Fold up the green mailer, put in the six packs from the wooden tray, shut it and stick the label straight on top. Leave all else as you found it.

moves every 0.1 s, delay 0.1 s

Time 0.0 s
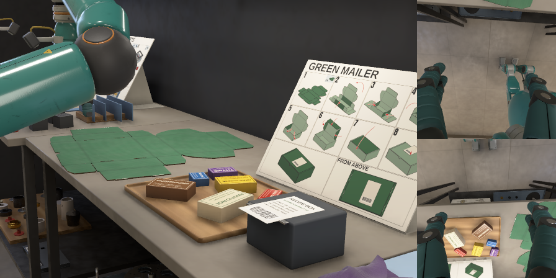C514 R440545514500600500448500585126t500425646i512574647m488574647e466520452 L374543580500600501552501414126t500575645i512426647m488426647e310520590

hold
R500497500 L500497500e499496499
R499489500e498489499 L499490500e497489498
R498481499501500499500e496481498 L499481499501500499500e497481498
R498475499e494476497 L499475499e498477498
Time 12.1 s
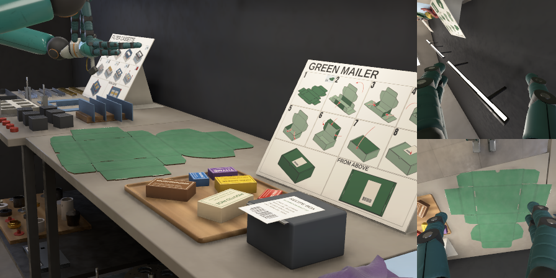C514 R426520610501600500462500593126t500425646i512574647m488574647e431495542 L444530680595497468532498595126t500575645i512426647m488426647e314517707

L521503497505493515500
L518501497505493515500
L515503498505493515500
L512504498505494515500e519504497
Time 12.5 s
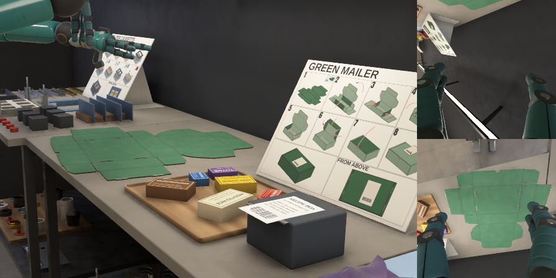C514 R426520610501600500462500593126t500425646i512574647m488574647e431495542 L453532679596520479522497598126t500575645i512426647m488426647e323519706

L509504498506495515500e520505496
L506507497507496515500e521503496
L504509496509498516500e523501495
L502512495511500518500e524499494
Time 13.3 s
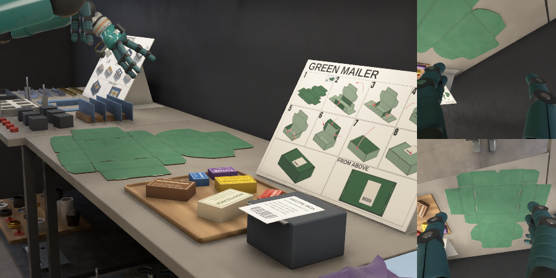C514 R426520610501600500462500593126t500425646i512574647m488574647e431495542 L455544677572569495528478593126t500575645i512426647m488426647e342519702

L482523501513515524500e518487492
L480521502511516523500e515486492
L478517503508516521500e513487493
L478512504506516519500e511488493
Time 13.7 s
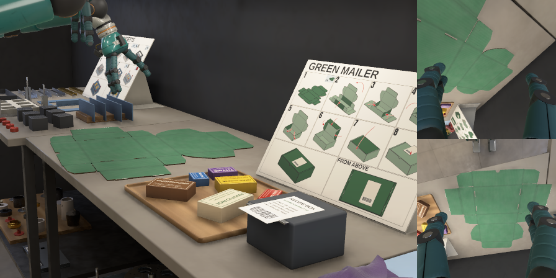C514 R426520610501600500462500593126t500425646i512574647m488574647e431495542 L446555677542591497557477579126t500575645i512426647m488426647e349514698

L479509503505516518500e509489494
L480504503503515517500e510488494
L481503503502513516500e509490494
L483498502501512513500e507490494
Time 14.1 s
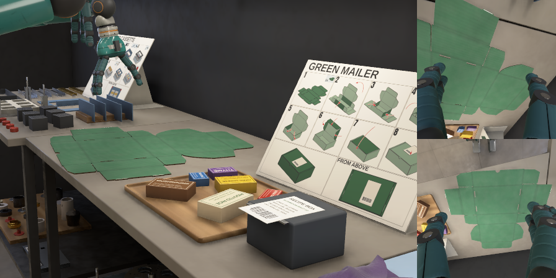C514 R426521610500600500462500593126t500425646i512574647m488574647e431495542 L436559679515599496578490562126t500575645i512426647m488426647e353509696

L483497501500512512500e505491495
L485497501499511511500e506492495
L487497501499509510500e506494496
L489495501499508508500e504493496
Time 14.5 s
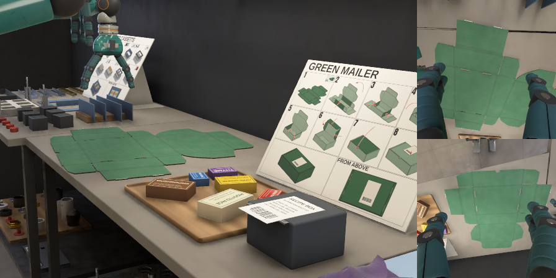C514 R426520610500600500462500593126t500425646i512574647m488574647e431495542 L428557680498600495588504547126t500575645i512426647m488426647e356505693

L491496501499507507500e504495496
L493495501499506505500e503495497
L494498501499504504500e502497498
L496497500499503503500
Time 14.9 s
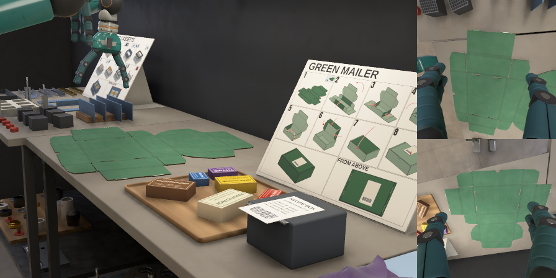C514 R426520610500600500462500593126t500425646i512574647m488574647e431495542 L424556680488599495591514538126t500575645i512426647m488426647e358503692

L498498500
hold
hold
hold
R508509496500493501500t500507500i500493500m500493500e503499490 L501503501t500492500i500508500m500508500
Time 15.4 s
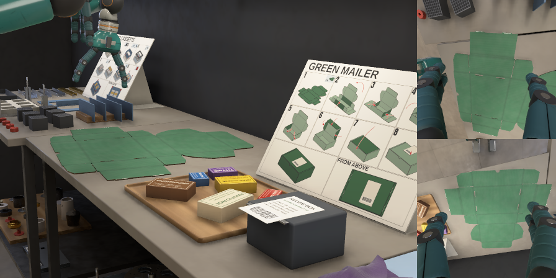C514 R426520610500600500462500593126t500425646i512574647m488574647e431495542 L423555680485599494592516536126t500575645i512426647m488426647e358502691

R515518492501485502500t500512500i500488500m500488500e506499481 L502506502t500488500i500512500m500512500
R518522489501482502500t500511500i500489500m500489500e506499479 L504509502t500489500i500511500m500511500
R519521489501482502500t500509499i500490499m500490499e505498480 L504508502t500492500i500511500m500511500
R519521490501482502500t500507500i500489500m500489500e504497482 L503508503t500493500i500511500m500511500
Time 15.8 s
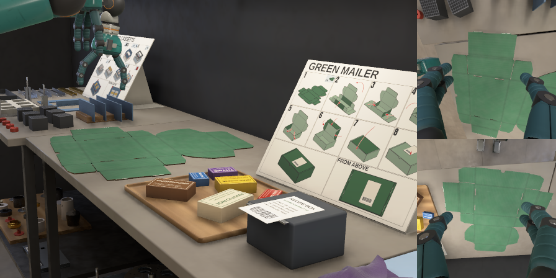C514 R431527607498600501446498584109t500436646i512563647m488563647e432494536 L424557681485599494592516536110t500564646i512437647m488437647e359504691

R518522490501482502500t500506500i500489500m500489500e504503485 L503508503t500494500i500511500m500511500
R518521490501482501500t500506500i500488500m500488500e505510488 L503507502t500494500i500511500m500511500
R519522490501483502500t500506500i500489497m500489497e505514490 L503508502t500494499i500511496m500511496
R519523490501483502500t500507500i500489492m500489492 L503510502t500493499i500511492m500511492
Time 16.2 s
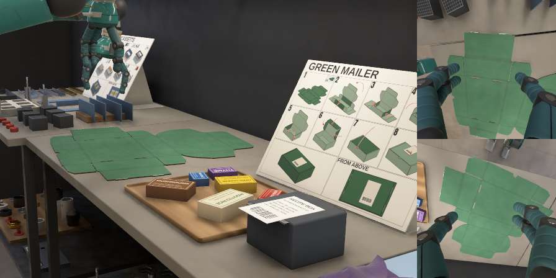C514 R439536602495600501425496566088t500444646i512549647m488549647e434496529 L426560682486599494592515536089t500556646i512450647m488450647e360505691

R519521490501482501500t500508500i500487485m500487485 L504506503t500492500i500513486m500513486
R518522489500482502500t500509497i500489487m500489487 L503508502t500491497i500511488m500511488
R518522490500482502500t500509493i500496493m500496493 L503508502t500490493i500504493m500504493
R519522490501482501500t500509489i500498497m500498497 L504508502t500491490i500502497m500502497
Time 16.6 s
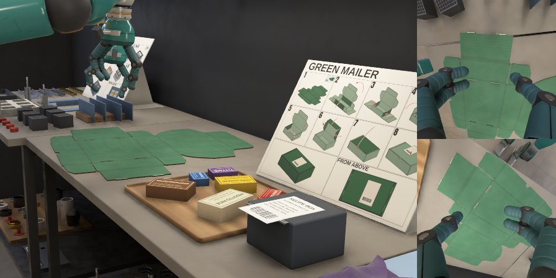C514 R446545598492600501412493547065t500452646i512534636m488534636e436503526 L427564683485599494592516536066t500548645i512466636m488466636e361507690

R519522490501482501500t500511487 L504508502t500489487
R518522490501482502500t500510496i500498499m500498499 L503508503t500490496i500502498m500502498
R518522490501482502500t500498501i500499500m500499500 L503508503t500502501i500501499m500501499
R518522490501482502500t500499498i500500501m500500501 L503508502t500501499
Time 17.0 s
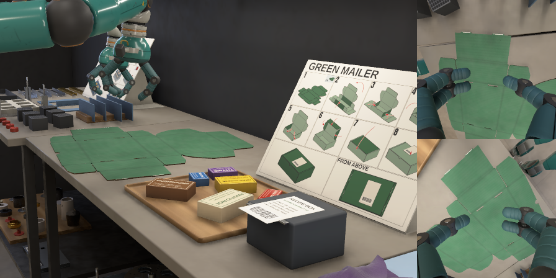C514 R456556593489599499402489518046t500467633i512530630m488530630e437509524 L429568684485599494592516536046t500532632i512469631m488469631e363509689

R518522490501482501500t500501495i500501500m500501500 L503508502t500499495
R519522490500482501500t500504498i500497499m500497499 L503508503t500495498i500504499m500504499
R519522490500482502500t500500499i500500499m500500499 L503508503t500500499i500499500m500499500
R518522490501482502500t500501500i500498500m500498500 L504508503t500499499i500501500m500501500
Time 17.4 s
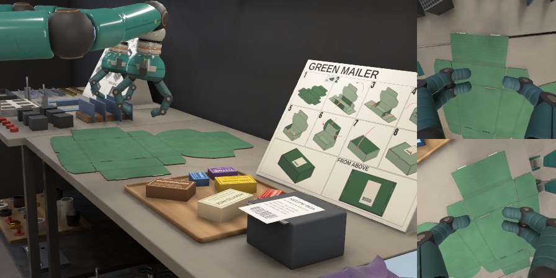C514 R464566588487599497401487490045t500468630i512530630m488530630e438515524 L430571685485599494592516536044t500532631i512471630m488471630e364511688

R517522491501483501500t500500499i500502501m500502501 L504510502t500500498i500498501m500498501
R514524494501487500500e500508505 L503515501t500500499
R510525497500492500500 L503519501
R507528499 L504524502
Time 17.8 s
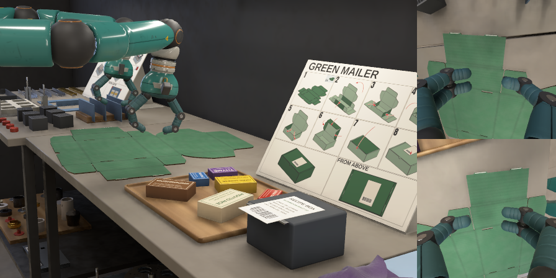C514 R470574585485599495406484468044t500468630i512530631m488530631e437519526 L432575686485599494592516536044t500531630i512470630m488470630e366514687

R505529500500499500500 L504528502
R504529501 L504530502e506513495
R503527502 L504528501e506511494
R502517501 L502516501
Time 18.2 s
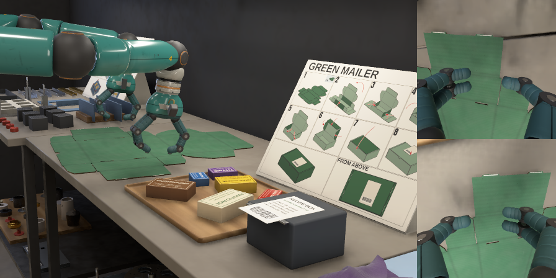C514 R473586584485599494408484463045t500468630i512531631m488531631e437525529 L433587687485599494592516536045t500531630i512470631m488470631e368520685

hold
R500500500 L500500500
hold
hold
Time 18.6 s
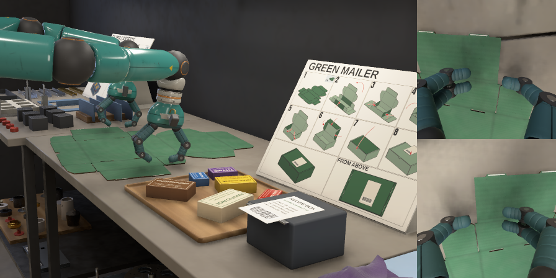C514 R474592585485599494408484464045t500468630i512531631m488531631e436528530 L434592687486599494592515536045t500531630i512470631m488470631e369522684

hold
R501504500 L501504501
R502512501 L504511502500501500500
R502514502 L504514502
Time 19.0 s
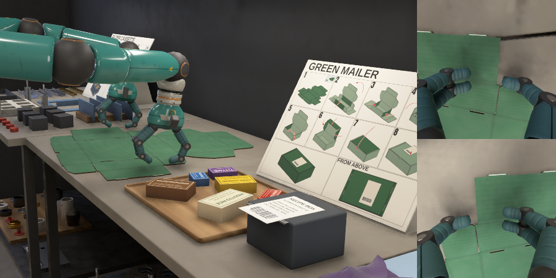C514 R474594585485599494408484464045t500468630i512531631m488531631e436528530 L434594687486599495592515536045t500531630i512470631m488470631e370522684

R501508501 L503508501
L500505500
R499503500 L500503500t500503502
hold
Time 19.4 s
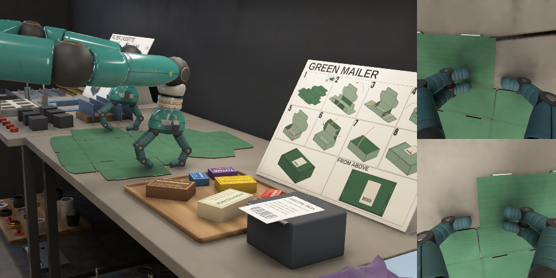C514 R475596585486599494408485464044t500470628i512531631m488531631e436530532 L435596688486599495592515536043t500529628i512470631m488470631e371524682

Rt500498502 Lt500504503
hold
Rt500497503 L500502500t500505503
hold
Lt500505504
Rt500497503 Lt500506504
B499498501
Rt500496503 B495494504
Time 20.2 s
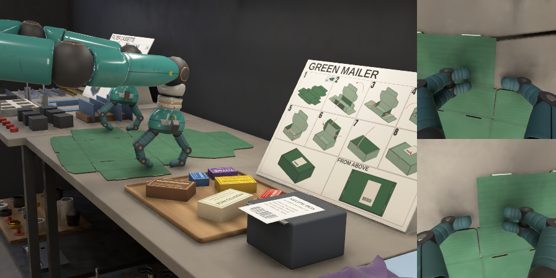C514 R475596585486599495408485464044t500469629i512531631m488531631e436530531 L435596688486599495592515536043t500530629i512470631m488470631e371524682

R499503500 Lt500507503 B490488509
Lt500505503 B486481514
B482475518
Rt500500502 Lt500499503 B478470521
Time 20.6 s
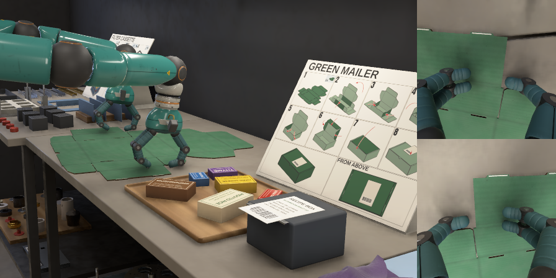C514 R474596584487599494409486462048t500466630i512531631m488531631e435529528 L433595686487599495592514537049t500536630i512470631m488470631e366524677

Rt500501502 Lt500497502 B476468523
Rt500502502 Lt500496502 B475466524
Rt500503502 Lt500495502 B474466524
Rt500503501 Lt500495501 B475466523
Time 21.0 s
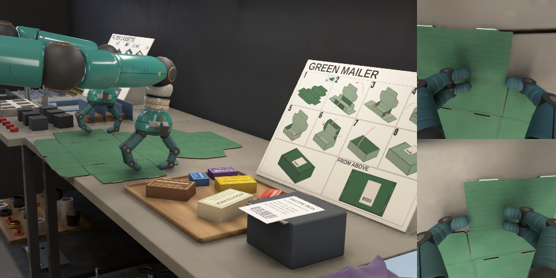C514 R468595578487599494411486456048t500465630i512531631m488531631e433529519 L421595677488599494589513544050t500537631i512470631m488470631e355524663

Rt500503501 Lt500495501 B477469522
B480472520
Rt500502501 L498505499t500497501 B483477517
Lt500498500 B487483513
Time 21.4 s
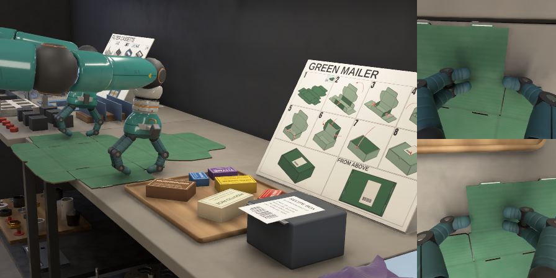C514 R462596569488599493415486449045t500468630i512531631m488531631e432529510 L407595664488599493585514550045t500532630i512470631m488470631e344524648

B492489508
B496495503
hold
Lt500500501
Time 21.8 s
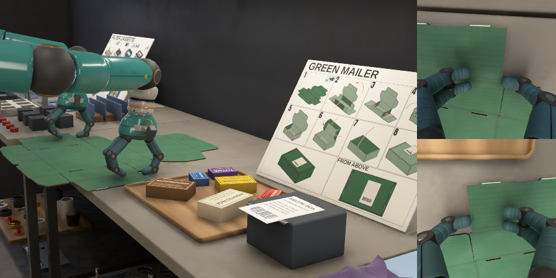C514 R460596567488599492417486447045t500469630i512531631m488531631e432529506 L402595660488599493584514553043t500530630i512470631m488470631e340524642

Lt500501501
Rt500500501
Lt500502501
Rt500499501 Lt500502501
Rt500499500 Lt500503501
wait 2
R500500500500500500500t500499501 L500500500500500500500t500503502
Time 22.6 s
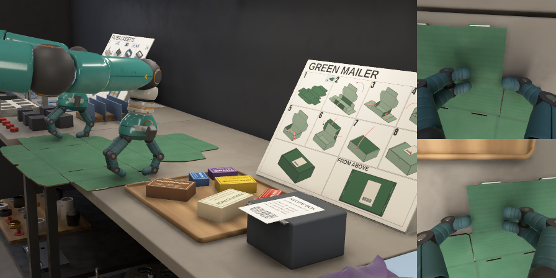C514 R460596567488599492416485447045t500469629i512531631m488531631e432529506 L402596660488599492584515552044t500530629i512470631m488470631e340524642

R497501495 L497501495
R493502489 L493502490
R491503485499501501500 L491503485499500501500
R491503484499501502500 L490503485
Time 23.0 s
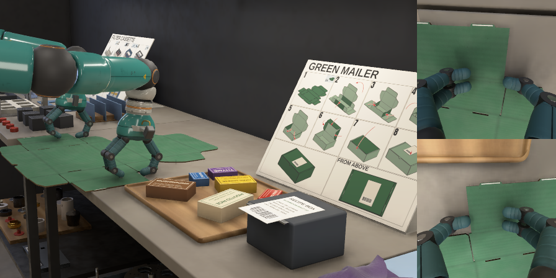C514 R459596565488599492416486447046t500468630i512531631m488531631e434529502 L401595658488599493584514552046t500533630i512470631m488470631e337523644

R494503489 L493503490499500502500
Lt500499501
R499503499
Lt500499500
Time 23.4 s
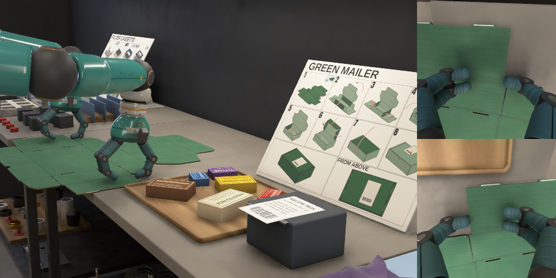C514 R457596560487599492416485448046t500468629i512531631m488531631e435530496 L399595654487599492584515553047t500533630i512470631m488470631e334523646

R499502499t500498501i500503501m500503501 L499502499t500501502i500495503m500495503
R502492500t500497504i500504503m500504503 L500492501t500506511i500487515m500487515
R503479500i500504503m500504503 L503480503t500522518i500482515m500482515
R488471499 L508476496t500519514
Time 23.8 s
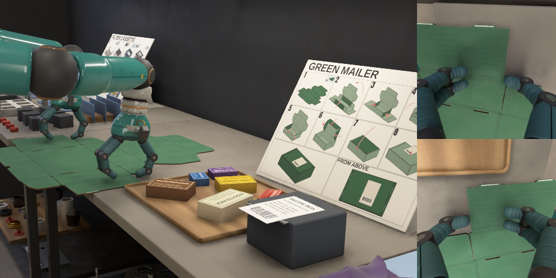C514 R457593560487599492416484448051t500465632i512534633m488534633e435529496 L399593654487599492584515552061t500537638i512460641m488460641e334522646

R466473498500500500500t500499500 L512482483t500510504i500493503m500493503
R454485499504500496500t500500499 L519492468500500498500t500502499
R450497502509499492500t500499500e505497472 L526499457501500495500e513497492
R447502503513499490500 L530503450502500494500t500499498e517498489
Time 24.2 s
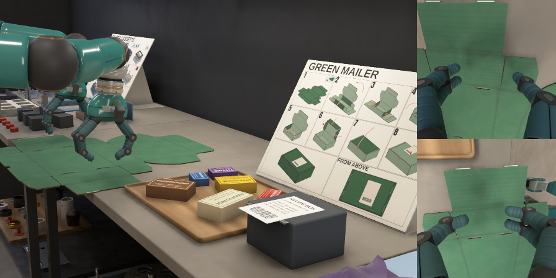C514 R445584560490599494416489447054t500465633i512535634m488535634e437525490 L404586647488599492584514552086t500553647i512450646m488450646e338519644

R443502504514499489500 L533503446502499493500t500499499e521501485
R439503505514499488500 L532504447501499493500t500499500e522503483
R438503505515499488500 L528505454501500494500
R438503505515499488500 L520508468501500496500
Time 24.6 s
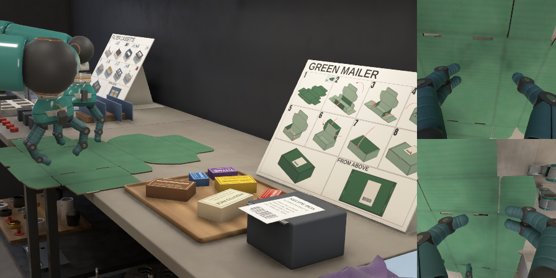C514 R417585563511598517418519447054t500464633i512535634m488535634e438525482 L420587622499600495585504553085t500552645i512450646m488450646e346519637

R439503506515499488500 L509510484500500498500
R453509505512499491500 L502512496
R478520502 L500512501
R496527500 L500512501
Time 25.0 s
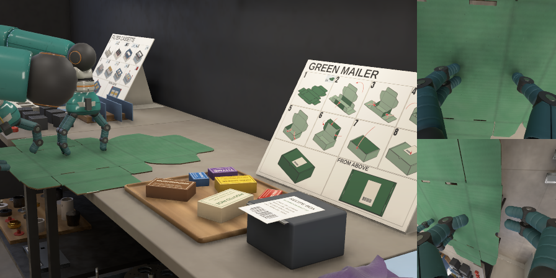C514 R395587565525590536423541451054t500464633i512535634m488535634e436532492 L424591615502600495585501553085t500551646i512450646m488450646e351522633

R502530500500500500500 L499515500
R506524503500500499500 L499517500t500502500
R513510508501500498500
R519500512502500497500
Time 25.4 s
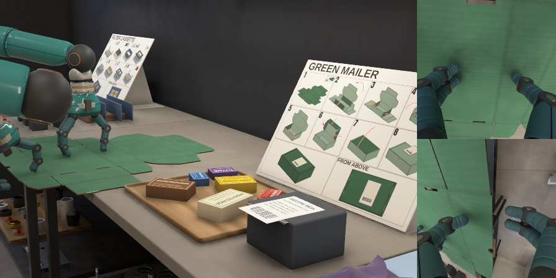C514 R396598566526589536423542452054t500464633i512535634m488535634e434539492 L424592615503600496585499553084t500550645i512449646m488450646e350522633

R521498513503500496500 Lt500503501i500501502
R517498510
R509498505501500499500 Lt500504501
L498517499
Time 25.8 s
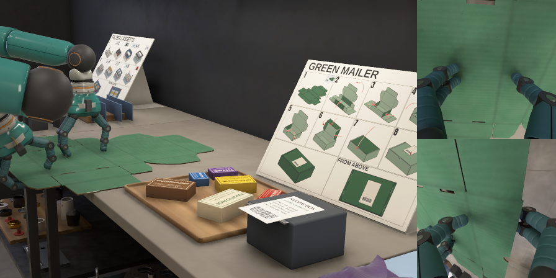C514 R403598570530587539425547453054t500464633i512535634m488535634e434538491 L424592615503600496585500553084t500550645i512449646m488449646e351522633

hold
Lt500504501i500501502
L499517500t500504501
Lt500505501
R503500502
R503500503
hold
